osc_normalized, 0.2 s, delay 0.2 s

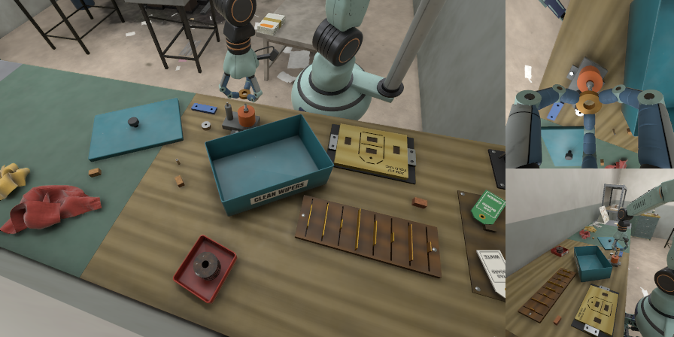R 303 -135 131, 0 0 -100, 96 29 0, 31, tips 0 -25 132, 20 11 132, -19 11 132. Base. Camera 747 232 619, -42 -35 -84, -56 83 -6

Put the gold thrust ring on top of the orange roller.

[0.008, -0.001, -0.089, 0.000, 0.000, 0.000, 0.78, 0.000, 0.000, 0.000, 0.000, 0.000, 0.000, 0.000, 0.000, 0.000, 0.000, 0.000, 0.000]
